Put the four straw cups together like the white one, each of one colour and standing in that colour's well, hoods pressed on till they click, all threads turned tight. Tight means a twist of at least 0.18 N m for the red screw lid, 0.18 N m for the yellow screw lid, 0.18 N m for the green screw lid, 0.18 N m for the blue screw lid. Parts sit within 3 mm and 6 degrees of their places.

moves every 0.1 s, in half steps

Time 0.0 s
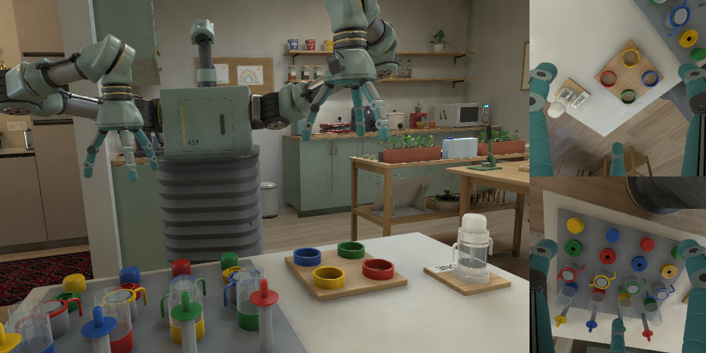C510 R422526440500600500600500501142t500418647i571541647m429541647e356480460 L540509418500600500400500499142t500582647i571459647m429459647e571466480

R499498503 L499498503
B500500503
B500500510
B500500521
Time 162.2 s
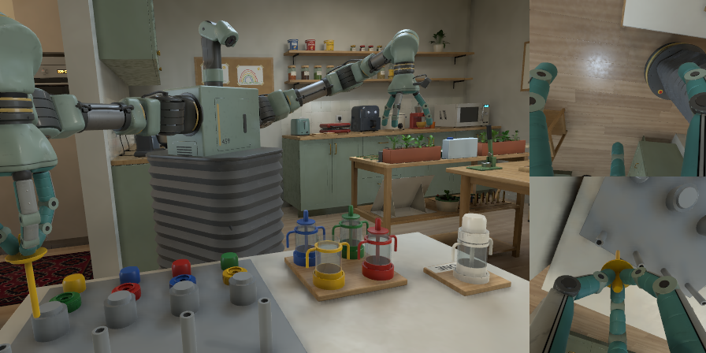C510 R423536356500600500595500530006t500488646i510506646m491505646e389495416 L610509536500600500440500420142t500582647i571459647m429459647e580466598

R613476578500486500500
R615482578500486500500
R614484577502484499500e544498481 Le500500496
R614488577502484499500e552496479
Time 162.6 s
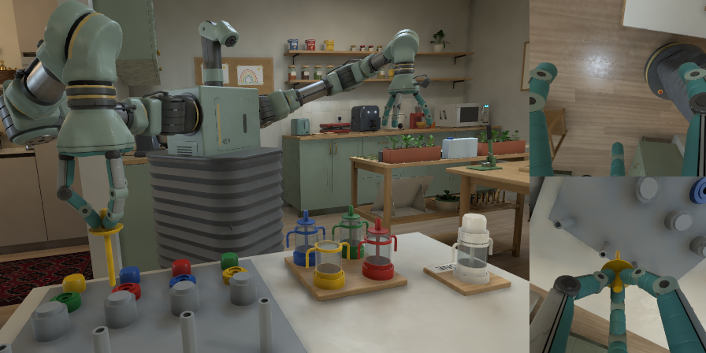C510 R445532371499600500592501539006t500488646i510506646m491505646e394495413 L611509536500600500440500420142t500582647i571459647m429459647e580466598

R614488577502484499500e560494479
R614490577500486500500e566496478
R615492578502486499500e573492478
R614492577502486499500e585492478
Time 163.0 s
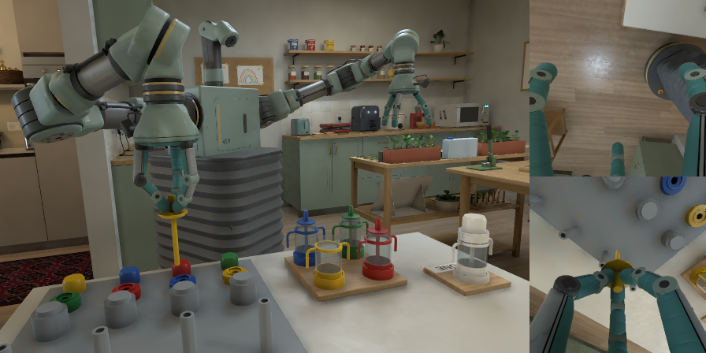C510 R466531384499600500588501548006t500488646i510506646m491505646e404494410 L611509536500600500440500420142t500582647i571459647m429459647e580466598

R615494578502484499500e588488481
R614496577500484500500e597492483
R614496577499484498500e603494486
R613498578499486498500e611500491
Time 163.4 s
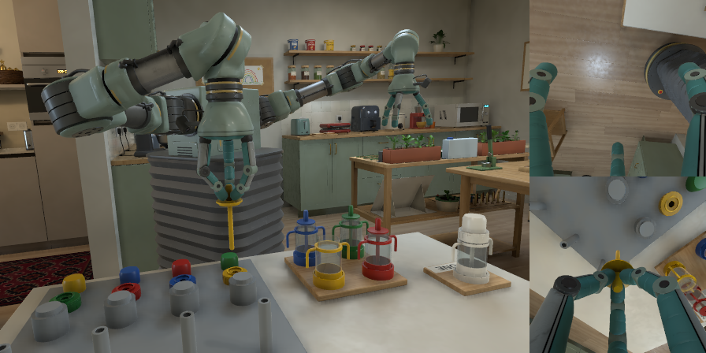C510 R486530397499600500583501556006t500488646i510506646m491505646e420492407 L611509536500600500440500420142t500582647i571459647m429459647e580466598

R613500578501486497500
R613504578502486499500
R614502577502486499500
R613506575500486500500
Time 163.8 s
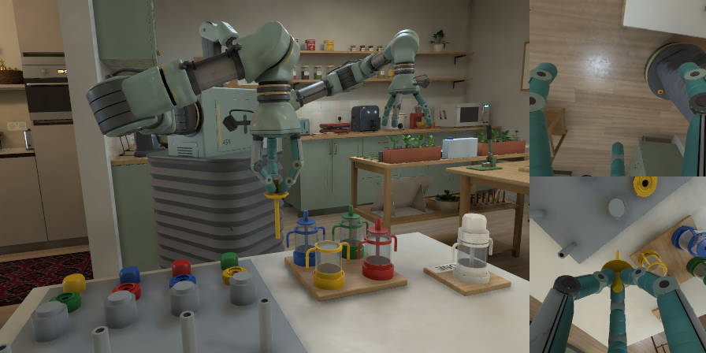C510 R507531410500600500578500563006t500488646i510506646m491505646e440493406 L611509536500600500440500420142t500582647i571459647m429459647e580466598

R610508573499486498500e617494522
R597510566499486498500e600494525
R583510558499488498500
R560512544
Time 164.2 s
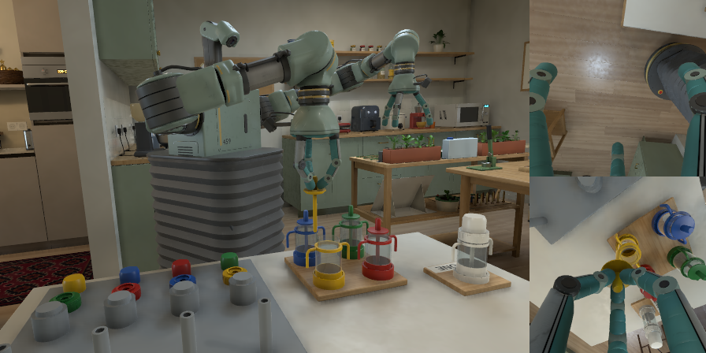C510 R525533422500600500572500569006t500488646i510506646m491505646e458492410 L611509536500600500440500420142t500582647i571459647m429459647e580467598

R543508530
R522504515
R507502508502500499500
hold
